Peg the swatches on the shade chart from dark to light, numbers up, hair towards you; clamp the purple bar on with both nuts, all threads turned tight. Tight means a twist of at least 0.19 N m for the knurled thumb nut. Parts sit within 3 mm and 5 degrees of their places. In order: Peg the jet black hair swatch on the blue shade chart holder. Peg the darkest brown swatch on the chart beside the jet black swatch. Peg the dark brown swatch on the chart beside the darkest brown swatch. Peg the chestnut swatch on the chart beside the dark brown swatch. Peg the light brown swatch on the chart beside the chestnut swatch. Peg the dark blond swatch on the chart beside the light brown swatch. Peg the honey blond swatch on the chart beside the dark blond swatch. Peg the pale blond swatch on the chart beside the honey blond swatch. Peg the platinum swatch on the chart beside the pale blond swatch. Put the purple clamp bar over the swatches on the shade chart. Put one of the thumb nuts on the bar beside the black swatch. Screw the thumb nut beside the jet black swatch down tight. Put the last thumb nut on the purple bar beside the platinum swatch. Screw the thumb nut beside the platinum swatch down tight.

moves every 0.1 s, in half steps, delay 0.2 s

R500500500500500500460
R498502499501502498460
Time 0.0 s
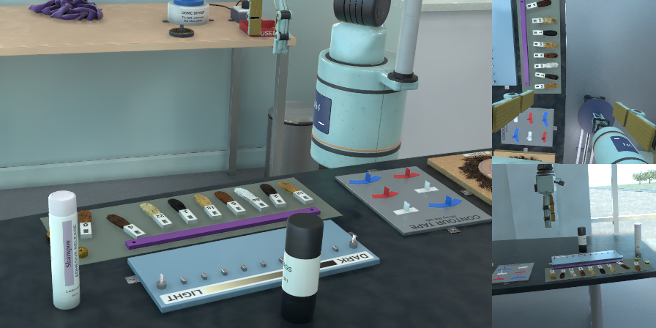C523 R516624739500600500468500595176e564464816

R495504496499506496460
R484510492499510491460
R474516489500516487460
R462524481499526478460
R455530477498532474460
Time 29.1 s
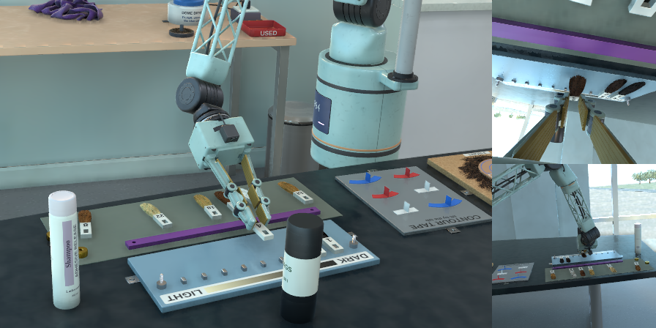C523 R514691630540551424588500547023e510544742

R557532487501502498500
R530530493
R511524499500500500500
R502512501
hold
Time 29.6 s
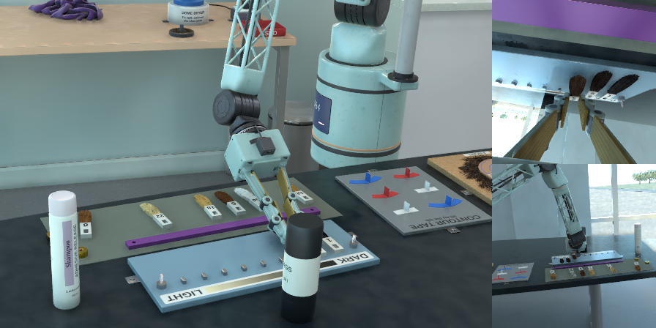C523 R531697627537552423590500544023e522544734

hold
hold
R498506499
R498512499
R500516500
R499514502500500500505
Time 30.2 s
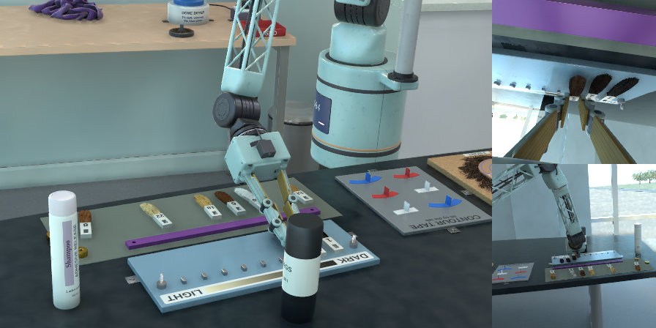C523 R531698627538552423590500544023e522546733

hold
R500504500
hold
hold
hold
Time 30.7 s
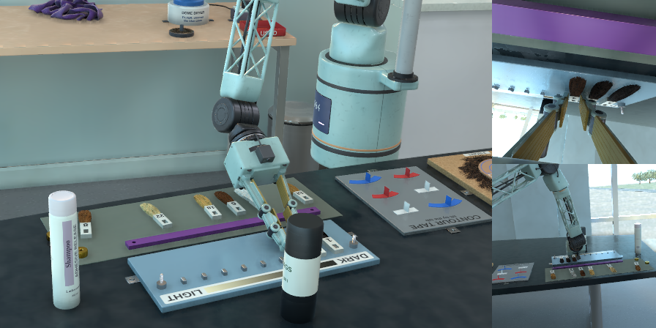C523 R530701627538552423590500544028e521548732

R500490500
R499476502
R491456514
R482448530500500500505
R466462558
R454488580502498501500
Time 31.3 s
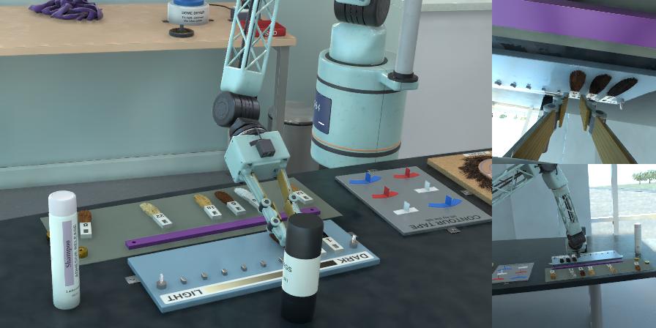C523 R530696628537552423590500544029e521544734

R449502590503498499500
R448504592503498499500
R449504590504498499500
R447504590
R448504592504498501500
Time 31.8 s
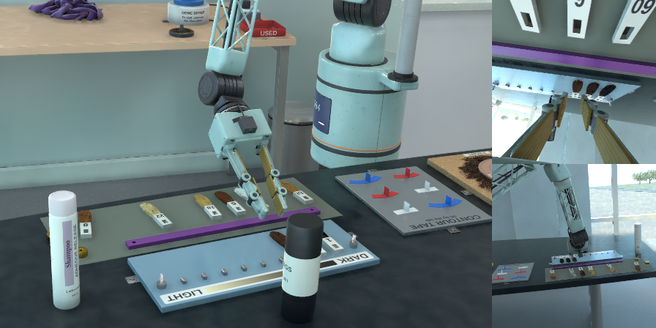C523 R518691648537553423590501543034e511536746

R446506592
R449508588504498501500
R454514581504498499500
R464520564
R474530546
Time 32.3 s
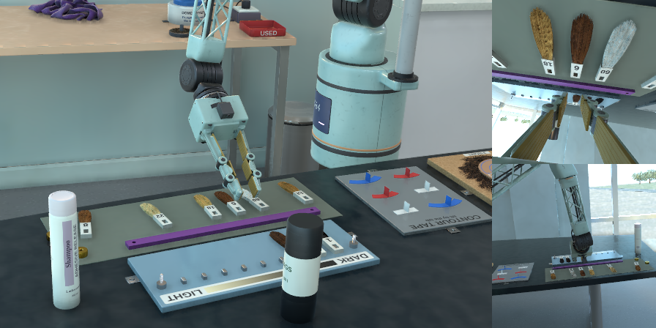C523 R504692672536555424590501543034e497533760

R485530527
R494524511
R499512502
hold
hold
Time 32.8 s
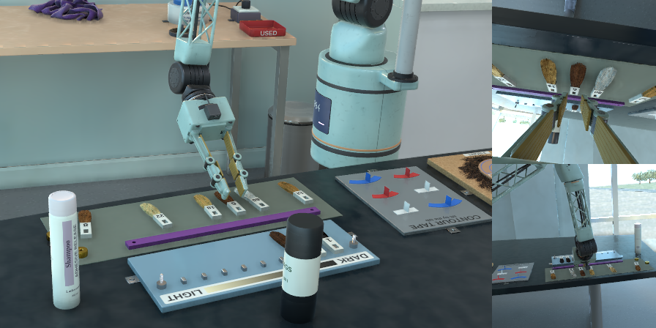C523 R498698682537555425590500544034e488537765

R497510501502500501500
R496520501
R498524499
R500520500
R500510500501500503500
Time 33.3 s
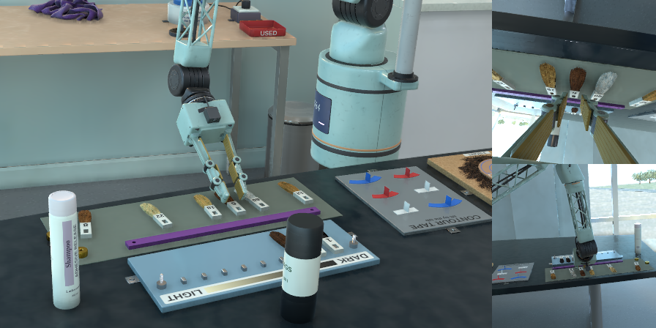C523 R498701682537556426590500544034e488539764

hold
hold
R500500500500500500488
hold
hold
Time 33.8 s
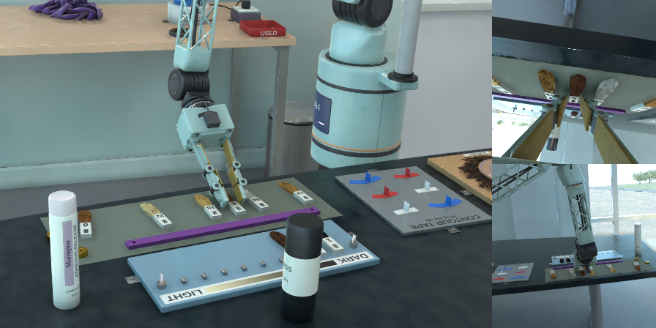C523 R498703682536557426590500544034e487541763

hold
hold
hold
R500488500
R501474498
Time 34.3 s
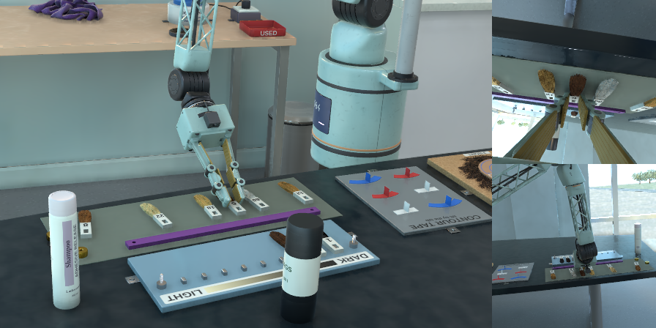C523 R498703682536556426590500544023e487541763

R504450489
R510438472
R522450442
R532476416
R538494399
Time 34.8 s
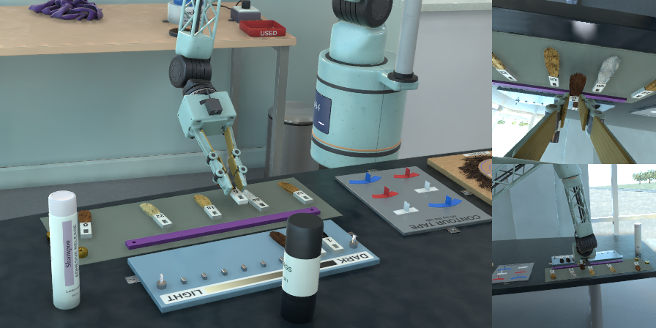C523 R499692678536556426590500544023e492533765

R538496399
R538498399
R539500397
R538500399
R536502400
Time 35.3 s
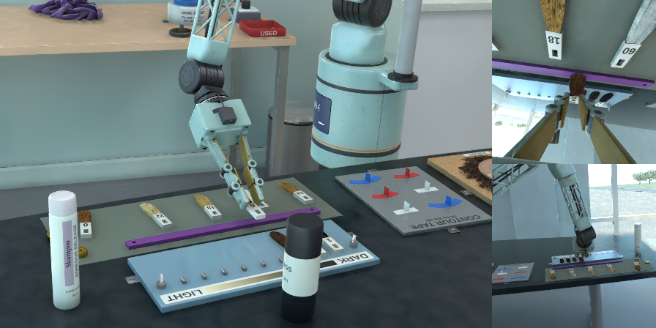C523 R509690652537557427589499545023e505533752

R535504402
R535508408
R529520427
R519532449
R506532475497504501500
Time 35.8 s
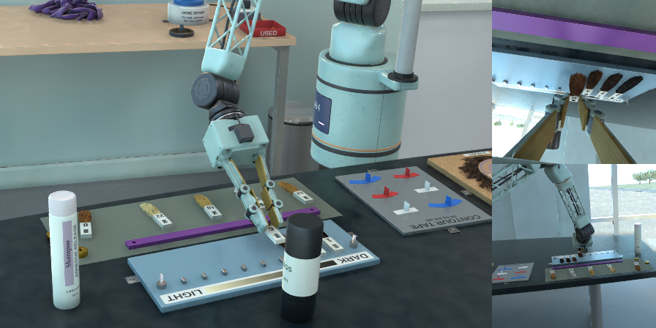C523 R519692627538557427589499545023e517540739

R503526492
R500512500
hold
hold
hold
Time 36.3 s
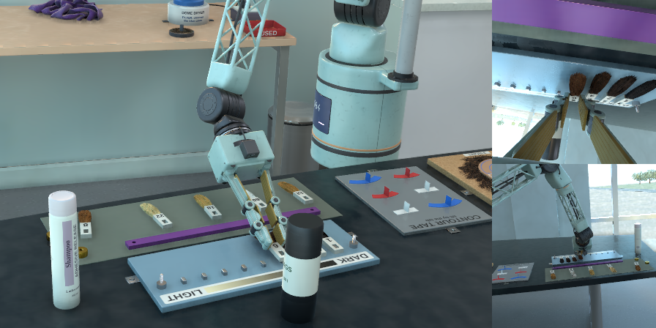C523 R521698622536557426590500544023e519546734

R500508500
R501514498
R501516498
R500514500500500500505
hold
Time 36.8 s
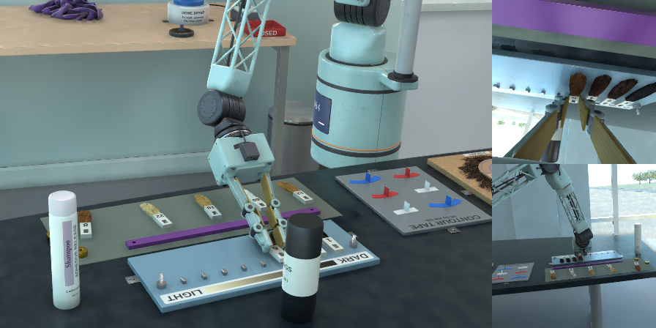C523 R521699622536557426590500544023e519547734

R500504500
hold
hold
hold
R502490501
R497474501
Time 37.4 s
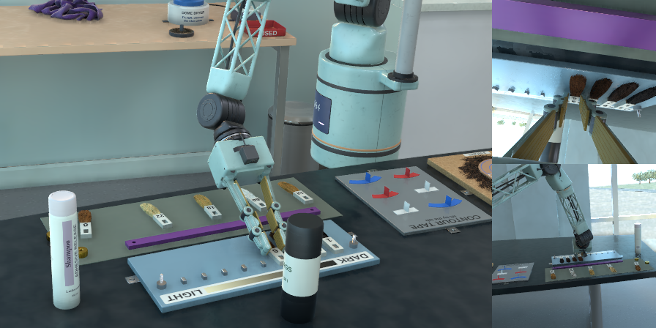C523 R520701622536557426590500544029e518549733

R477456505500502500500
R452450511500502500506
R424466519498504499500
R401488524498506499500
R390504526499506497500
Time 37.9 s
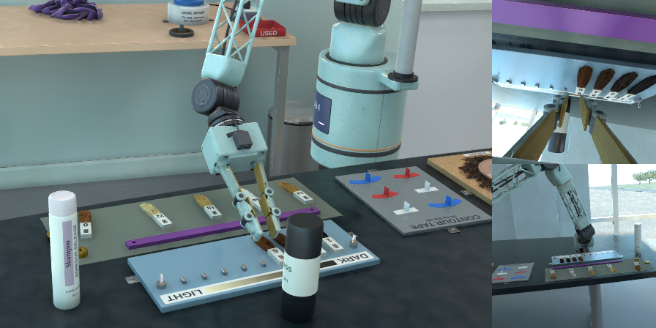C523 R514692623535557425591501543029e517543737

R390502526498506499500
R390502526498508499500
R392500527498508499500
R392502527498508499500
R392502525497510501500
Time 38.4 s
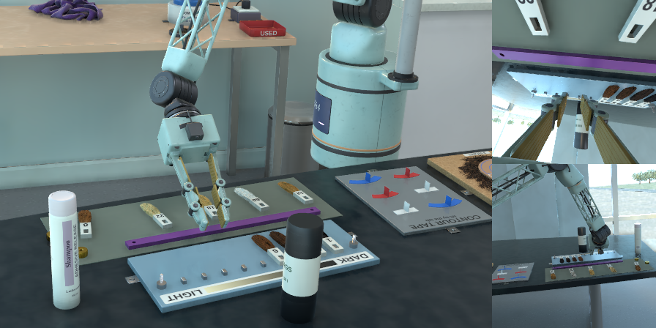C523 R486692630531555423593500537035e502546746

R392502525497510501500
R392500527497510501500
R390500526498508499500
R392502525498508499500
R390502526497510501500
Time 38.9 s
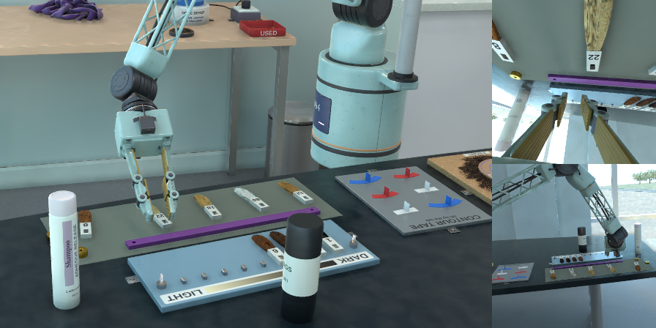C523 R457692637526554420595500531035e487552755

R392500527497510501500
R394504526497510501500
R399508523497510501500
R420516519497508501500
R441528514497506501500
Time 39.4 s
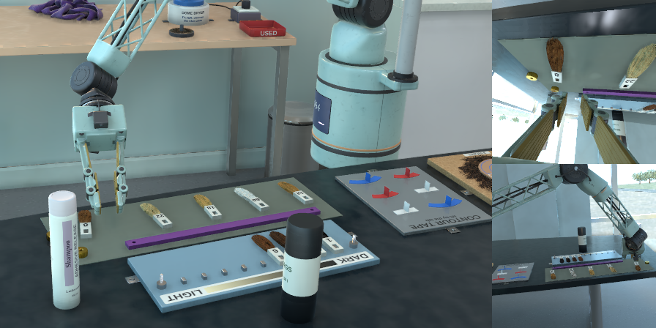C523 R428693644522553418597499525035e474561764

R466530506497506501500
R487524502
R498510499
hold
hold
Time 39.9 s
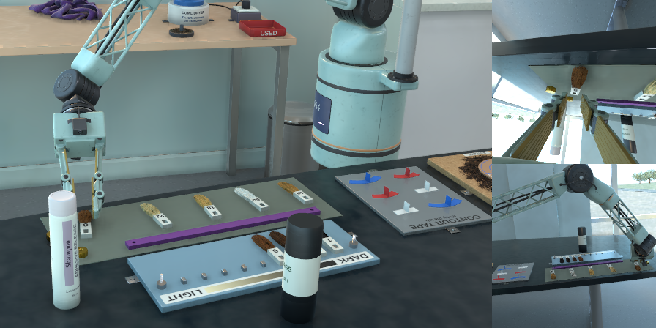C523 R417699647519552417597500522035e467571767

hold
R500510500
R503520499
R503526499
R500520500
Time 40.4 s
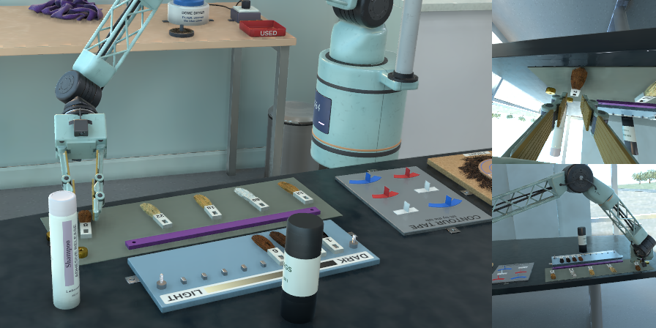C523 R417700647518552417598500522035e467571767

R497510501
hold
R500500500
R501500498500500500487
hold
R500500500
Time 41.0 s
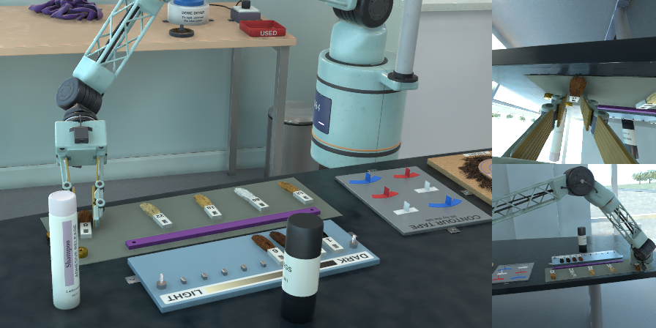C523 R417704647518552417598500522035e467574766

hold
hold
hold
R500488500
R503474499
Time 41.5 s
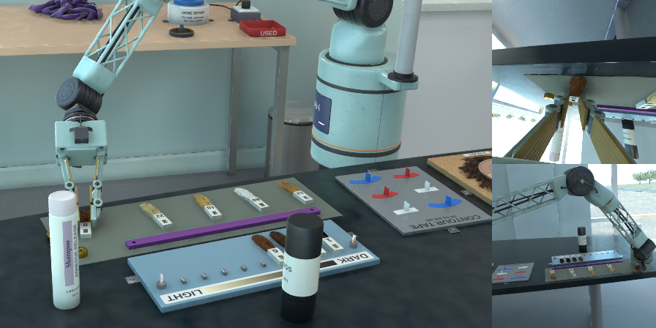C523 R417704647518552417598500522023e467574766

R512450496
R528438492500498500500
R559450482502494501500
R585474472502492501500
R601494464500492500500
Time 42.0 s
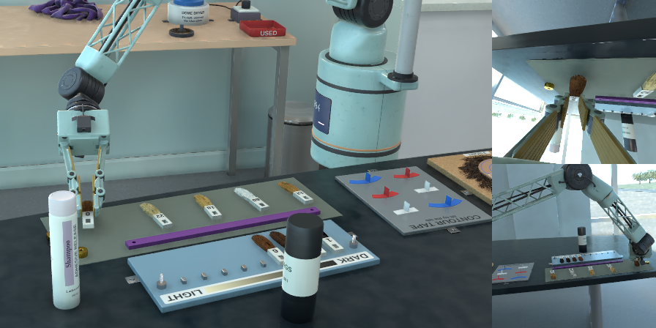C523 R420694646518551416598500522023e470566767

R604498467501492498500
R604498467501490498500
R604500465501490498500
R602502467501490498500
R602500467500490500500
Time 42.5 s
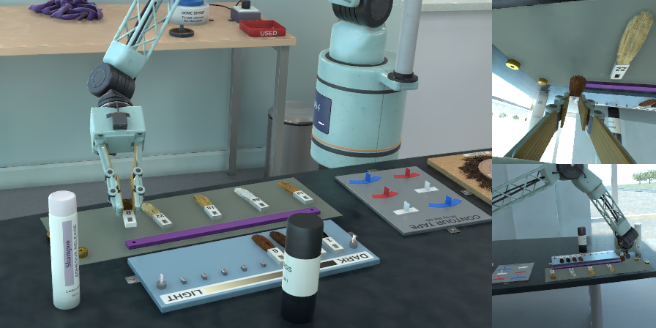C523 R445691638523552418596501527023e481556759

R602498467500490500500
R604502467501490498500
R602502467501490498500
R602500467500490500500
R604498467501490498500
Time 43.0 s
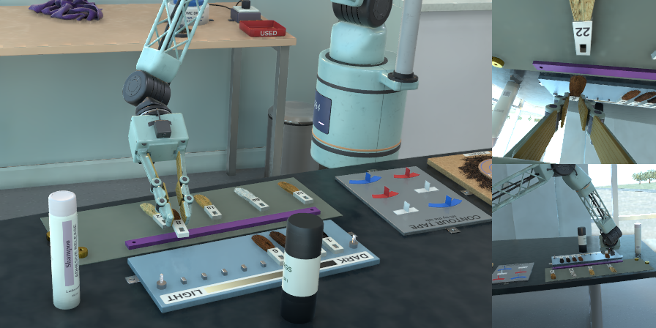C523 R472691629529552420594501534023e494551749

R601500469501490498500
R597502469500490500500
R592508470500492500500
R573520476501494498500
R550532483501496498500
